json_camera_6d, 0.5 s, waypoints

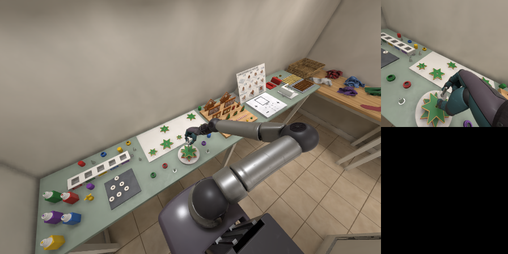R -12 94 860, -28 79 54, -67 -56 48, 11, tips 15 28 124, 16 63 125, 7 45 62, -10 43 56, -22 42 51. Base. Camera 890, 0 -65 -76
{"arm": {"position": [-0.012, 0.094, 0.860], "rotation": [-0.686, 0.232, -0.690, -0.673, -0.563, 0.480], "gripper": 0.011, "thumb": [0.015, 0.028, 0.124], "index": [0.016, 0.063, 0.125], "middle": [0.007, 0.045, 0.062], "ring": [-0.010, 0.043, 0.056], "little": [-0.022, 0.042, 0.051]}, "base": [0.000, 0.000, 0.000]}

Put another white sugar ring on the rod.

{"arm": {"position": [-0.012, 0.155, 0.931], "rotation": [-0.687, 0.234, -0.689, -0.673, -0.563, 0.480], "gripper": 0.000, "thumb": [0.016, 0.038, 0.122], "index": [0.017, 0.053, 0.123], "middle": [0.007, 0.045, 0.063], "ring": [-0.011, 0.042, 0.057], "little": [-0.022, 0.042, 0.051]}, "base": [0.000, 0.000, 0.000]}
